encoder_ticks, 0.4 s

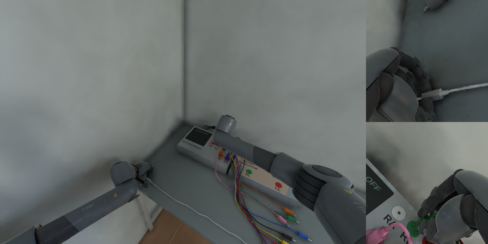R joints 57 33 -67 60 25 -56 74, 772 -200 93, 12 -9 -99, 94 -30 14, 1, tips 17 39 122, 24 58 125, 6 55 124, -14 43 56. L joints 15 48 -46 106 18 -51 45, 547 191 3, 0 0 -100, -98 22 0, 2, tips 17 -34 108, 25 -60 109, 6 -44 75, -13 -40 67. Torso joints 619. Base. Camera 135 3 668, 80 2 -61, 3 -100 0
2702,2425,1287,2734,2328,1406,2889,1,17,39,122,24,58,125,6,55,124,-14,43,56,2215,2599,1527,3253,2257,1469,2557,2,17,-34,108,25,-60,109,6,-44,75,-13,-40,67,619,0,0,2048

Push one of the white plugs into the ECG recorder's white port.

2695,2399,1277,2687,2321,1436,2892,0,21,69,107,23,41,117,6,40,116,-13,43,56,2220,2596,1525,3246,2261,1468,2555,0,18,-36,106,25,-55,107,6,-44,73,-13,-40,65,619,0,0,2048
